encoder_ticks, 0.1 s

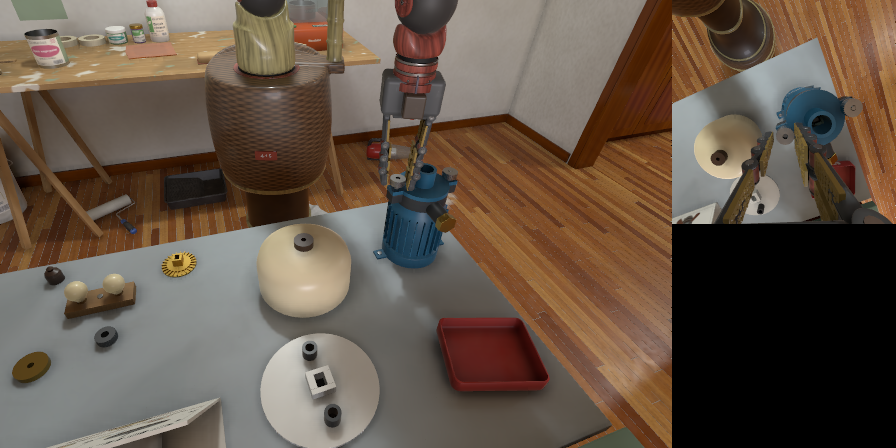R joints -28 15 36 80 0 48 32, 560 289 205, 0 0 -100, 7 100 0, 33. Torso joints 257. Base. Camera 1147 142 583, -76 5 -64, 4 100 3
1724,2223,2463,2955,2051,2599,2413,33,257,0,0,2048

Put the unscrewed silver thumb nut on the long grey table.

1724,2222,2461,2957,2052,2598,2754,33,257,0,0,2048
